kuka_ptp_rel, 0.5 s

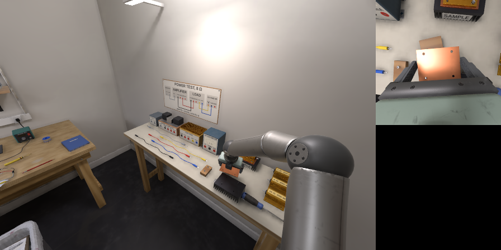R joints 20 35 33 101 -54 36 -114, 650 5 84, 40 -15 -90, -36 -93 0, 104. Torso joints 494. Base. Camera 23 163 684, 87 12 -47, 14 -99 0

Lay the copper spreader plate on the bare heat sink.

PTP_REL {A1 -4.79, A2 -7.89, A3 -5.18, A4 13.38, A5 -3.28, A6 -2.84, A7 19.12}
GRIP(97.8)
